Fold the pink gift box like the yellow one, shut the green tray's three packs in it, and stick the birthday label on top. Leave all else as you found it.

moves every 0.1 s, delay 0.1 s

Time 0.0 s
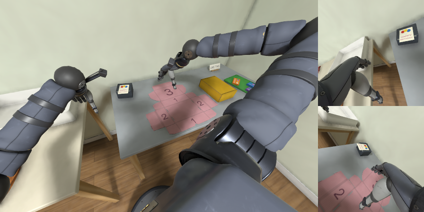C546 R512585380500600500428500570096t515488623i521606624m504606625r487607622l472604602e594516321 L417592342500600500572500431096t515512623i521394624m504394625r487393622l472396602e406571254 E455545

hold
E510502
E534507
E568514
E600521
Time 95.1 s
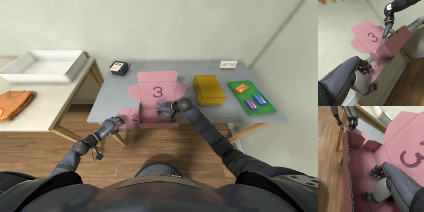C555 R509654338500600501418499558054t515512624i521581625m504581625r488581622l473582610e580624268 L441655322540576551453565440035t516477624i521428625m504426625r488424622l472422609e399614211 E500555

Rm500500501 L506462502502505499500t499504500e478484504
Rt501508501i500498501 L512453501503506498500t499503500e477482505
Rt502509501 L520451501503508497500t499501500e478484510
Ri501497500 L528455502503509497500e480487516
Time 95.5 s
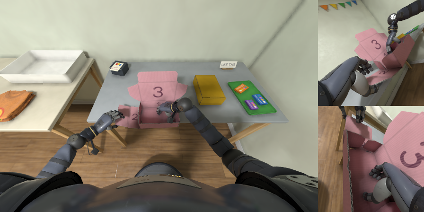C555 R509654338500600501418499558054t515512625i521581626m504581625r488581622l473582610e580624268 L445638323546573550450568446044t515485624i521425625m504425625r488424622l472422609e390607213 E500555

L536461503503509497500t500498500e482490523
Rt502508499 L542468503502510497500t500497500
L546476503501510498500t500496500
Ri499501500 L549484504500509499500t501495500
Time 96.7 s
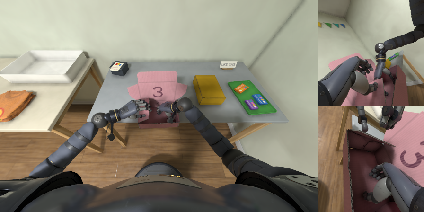C555 R509654338500600500418500558053t515513624i521580625m504581625r488581622l473582610e580624268 L480621326570565528439576476038t516478624i521425625m504425625r488424622l472422609e390612241 E500555

Ri500502500 L449500507500499499500t500504500
L449503507t500503500e490490488
Rm500498500 L449507507499498500500t499502500e490490490
Rt502509500i501500500 L450509507499498500500e493492492
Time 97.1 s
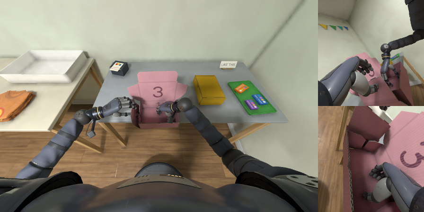C555 R509654338500600501418499558054t515513624i521582625m504581625r488581622l473582610e580624268 L458621328571564529440576476043t516482624i521424625m504424625r488424622l472421609e386608236 E500555

Ri500499500 L459510505t499500500e496496495
L470509504500499500500e497497498
Ri500498501m500498501 L484506503
hold
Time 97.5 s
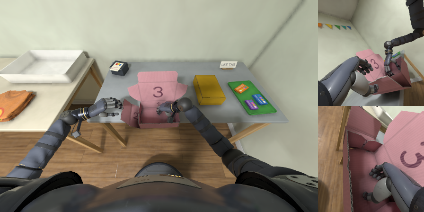C555 R509654338500600500418500558054t515513624i521582625m504581625r488581622l473582610e581624268 L443624329570564531441577475043t515483624i521424625m504424625r488424622l472421609e385607234 E500555

hold
L500501502
Ri501499499 L498502502
L488506502500502500500
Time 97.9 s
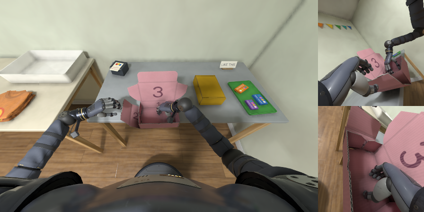C555 R509654338499600501418499558049t516517624i521580626m504580626r488581622l473582610e580624268 L442624329570564531441577475043t515483624i521424625m504424625r488424622l472421609e385607234 E500555

Rt501504500m500499500 L479512502500503499500
Rt500503500 L479527503500505499500
Rt500502500i499501500 L488541504500506499500
L511541505500506499500e517515520
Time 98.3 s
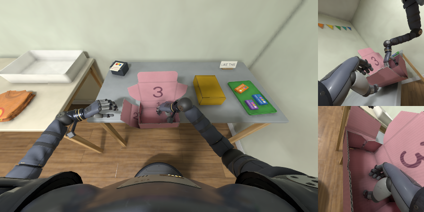C555 R509654338500600501418499558048t516517624i522579625m504580625r488581622l473582610e581624268 L435632329573563527441577478043t515483624i521424625m504424625r488424622l472421609e388610239 E500555

Rt500501500m500499500 L534532506500507499500e519516519
Rt500501500 L548520506500507499500e520516518
Rt500500501 L551510507500507499500e520514518
L545499507500511500500
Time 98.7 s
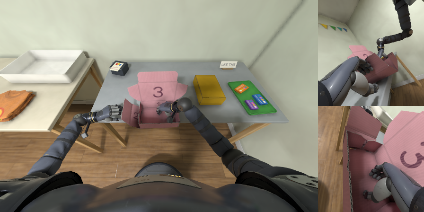C555 R509654338500600500418500558049t516517624i521580625m504580625r488581622l473582610e580624268 L450644331576561520441579485043t515483624i521424625m504424625r488424622l472421609e396616247 E500555

Rt500499501m500500501 L537490507500516500500
Rt500498500 L531487507500516501500
Rt500497500 L527484507500514502500t500499500i500499500l500501500
L524485505500511504500t500494499i500500501m500501500
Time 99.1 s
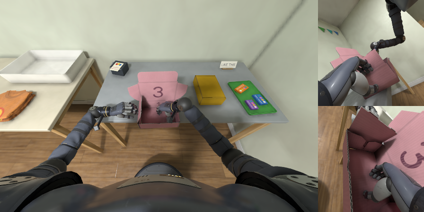C555 R509654338500600500418500558049t515516624i521580625m504579625r488581622l473582610e580624268 L465640333579561504439579498042t515483624i521427625m504424625r488424622l472421609e401617260 E500555

Rt500497501m500502501 L522490503500507508500t501489499i500502500m500502500r500503500l500503500
L515498502500503513500t501489499
Rt500496501m500503501 L508506501500501517500t501490499i500506499m500502501r500504500l500504500
L505510501501500519500t500496500i500502500m500501501r500505500l500505500e488488507
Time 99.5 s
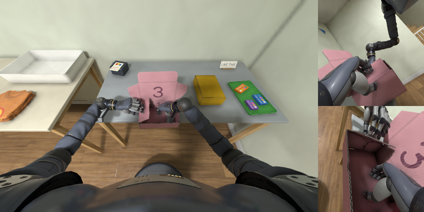C555 R509654338500600500419500558049t515516624i521580625m504579625r488581622l473582610e580624268 L472637333569572497428569504032t516475624i521428625m504427624r488426622l472424609e400614266 E500555

Rt499495500 L505512501501500519500e489488508
Rt500494500 L506515500500500519500
Rm500504501 L507516500500500519500
Rt499494501 L507516500501500519500m500501500
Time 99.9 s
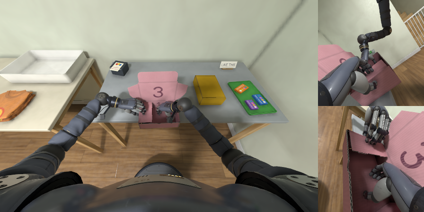C555 R509654338500600500419500558049t515516624i521580625m504579625r488581622l473582610e580624268 L472641333546588497412547505030t516473624i521429625m504427625r488431622l472429609e396609269 E500555

Rt499493501m500505501 L506517501501500519500m500499500
Ri501500501 L505520501501500519500
Rt500492501 L505521502501500519500t500497499
Rt500491501m500504501 L504520505501501519500m500501500
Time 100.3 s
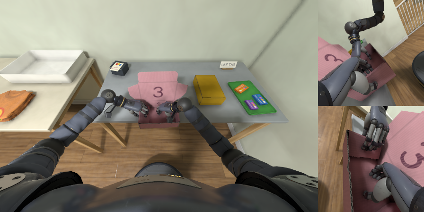C555 R509654338500600500419500558050t515516624i521580625m504580625r488581622l473582610e580624268 L473648334521598499402521506032t516475624i521428625m504427625r488431622l472429609e397606275 E500555

L502518509501501518500t500493499i500504500m500504500r500502500l500502500
Rt500491500 L500513512501501512500t500492499i500505500
Rt499490500i500501499 L498506512t499492498
L497503509t499490498i500506499m500503500r500502500l500503500
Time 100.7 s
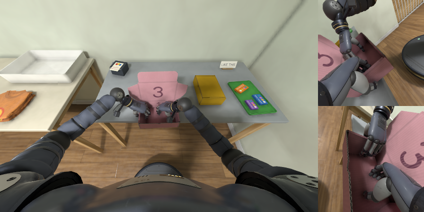C555 R509654338500600500419499558050t515515625i521580626m504581626r488581622l473582610e580624268 L473653336500600500400500507028t517473624i521429625m504430625r488432622l472430609e401605281 E500555

Rt499490500 L497502508t498490497i499508498m500504499r500503500
Rt499489500m500502500 L496501506t498490498i499509498
L495501505t498489497i499510498m500505499r500503499
Rt500488500m501500500 Lt498489497i499510498m500505499r500504499
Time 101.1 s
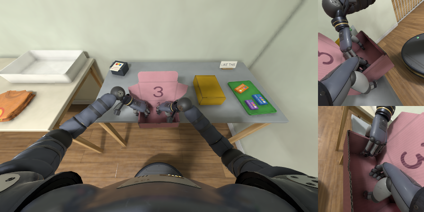C555 R509654338500600501419499558051t515516624i521580625m504582625r488581622l473582610e580624268 L472653338500600500400500508025t517470623i521429625m504431625r488433622l472433609e401605281 E500555

Lt498488497i499512498m501506499l501501500
Rt500487501i500500501 Lt498487496i499513497m501507498
Rm500499501 Lt498486496
Rt500486501 Lt498485495i500513497m500507498r500504499
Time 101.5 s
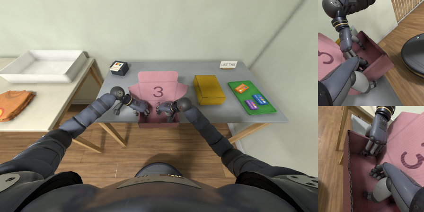C555 R509654338500600501419499558051t515515624i521581625m504582625r488581622l473582610e580624268 L472653338500600500400500508023t517469623i521430625m504431625r488434622l473434609e401605281 E500555

Rt500486500 Lt498484495i500514497
Rt500486499m500499500
Rt500485499 Lt498483494i499515496m500508498r500505498
Lt498480493i499516496m500509498l500502500
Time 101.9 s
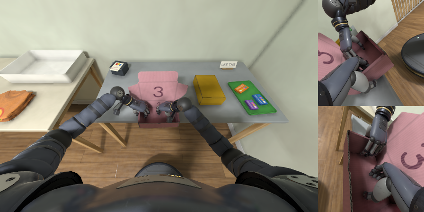C555 R508654338500600501419499558056t515511624i521581626m504581625r488581622l473582610e580624268 L472653338500600500400500508021t517468623i522431625m504432625r488435622l473434609e401605281 E500555

Rt500502501i500498500m500498500 Lt499479492i499516495m500509497
Rt501516499i500493499m500496499
Rt502529497i500488498m500493499 L498501503500499497500t500478491i499515495m500507497l500502500
Rt503536493i500483497m500492498 L498500503499500490500
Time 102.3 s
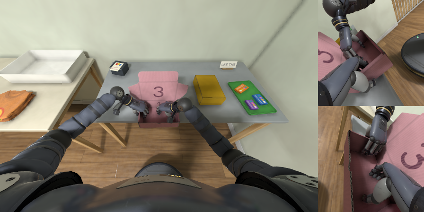C555 R509654338499600501419499558058t514507624i521581625m504579625r488581622l473582610e581624268 L471654338500600500400500507013t516464622i521436624m504437624r487438620l473436609e401605280 E500555

Rt502531495i500487498m500495499 L497499502498500484500m500506498
Rt502518497i500498500m500499500 L497498502498500481500t501480492i499513496l500501500
Rt500495502i500506502m500505502 L499497502499500486500t501490497i500506499m500502500
Rt498476505i500517504m500510503 L503496502500500497500t500502500i500499500m500499500l500499500
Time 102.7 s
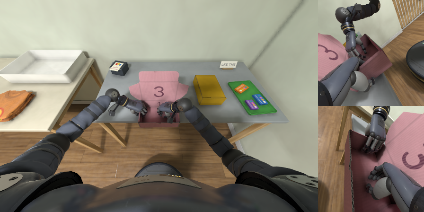C555 R509655338499600501419499558015t517537620i521564622m504570622r488581622l473582610e581624267 L471654338521598498402521507004t515459621i521439624m504440623r488439620l473437609e400608275 E500555

Rt498475504i500521503m500513503 L505496502501500506500t500505501i500497500m500497500r500498500l500498500
Rt498473503i500522503m500513503 L504497501501500506500t500505500i500495500m500495500r500497500l500496500
Rt499475502i500519501m500509502 Lt500503500i500494500m500494500r500495500l500495500
Rt499476501i500513500m500507501 Lt500507501i500493501m500493501r500493501l500491500
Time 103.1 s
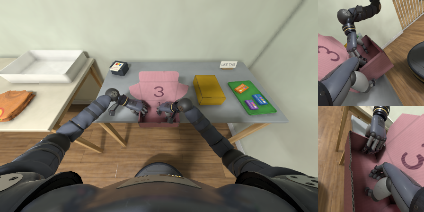C555 R509654338498600501419498558044t516522623i521581626m504581625r488581622l473582610e580624267 L471653338516599499402516507015t515466622i521436624m504436623r488437620l473435609e400607277 E500555

R500501501500500500500t499478500 Lt500510501m500494501r500493501l500492500
Rt499481500i500494500m500504501 Lt500509502i500496501r500494501l500494500
Rt499493500i500490500m500502501 Lt500506501m500497501
Rt500509501i500490500m500498500 Lt500504501i500498500
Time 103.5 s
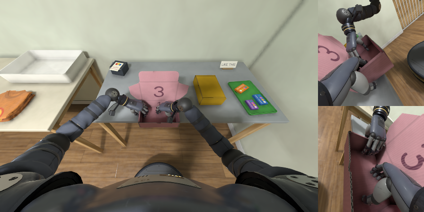C555 R508654338499600501419498558072t515501624i521590625m504585626r488581622l473582610e580624267 L471653338516599499402516507029t515474623i521430625m504430624r487429621l473426609e400607277 E500555

Rt501513501m500497500
Rt501512500m500496500
R501505499499500499500t501512500m500496500 L501501500500500502500
R502510498499499499500t501511499 L502500500500500505500t500501500i500499500m500499500r500499500l500499500
